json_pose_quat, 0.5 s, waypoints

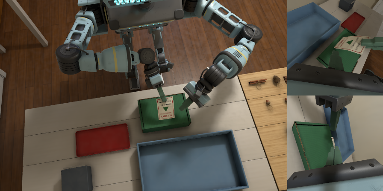R 559 15 181, 77 25 -59, 61 -1 79, 0. L 610 93 154, 32 -63 -70, -89 -46 0, 0. Base. Camera 888 -96 1104, -36 2 -93, 17 99 -4
{"right": {"position": [0.559, 0.015, 0.181], "rotation": [0.229, 0.594, 0.664, 0.393], "gripper": 0.000}, "left": {"position": [0.610, 0.093, 0.154], "rotation": [0.201, 0.788, -0.480, 0.329], "gripper": 0.000}, "base": [0.000, 0.000, 0.000]}

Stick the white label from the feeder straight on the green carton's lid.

{"right": {"position": [0.552, 0.012, 0.132]}, "left": {"position": [0.612, 0.087, 0.150], "rotation": [0.201, 0.788, -0.481, 0.329]}}
